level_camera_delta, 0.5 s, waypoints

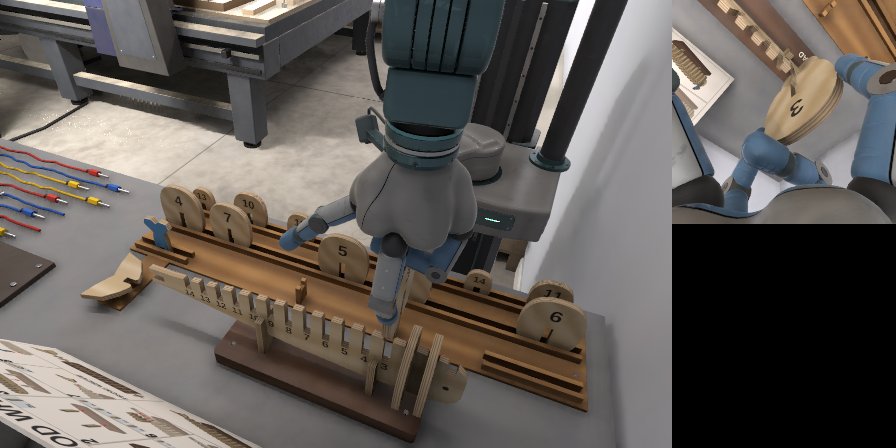R 73 332 310, 1 100 1, 92 0 -40, 84, tips 0 -126 136, 74 0 157, 0 -23 98, -31 0 159. Base. Camera 578, 2 63 78, 100 -3 0

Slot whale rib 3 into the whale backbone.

R499514500500499501500t500500500i482500501m500500501r516500495 B500500500
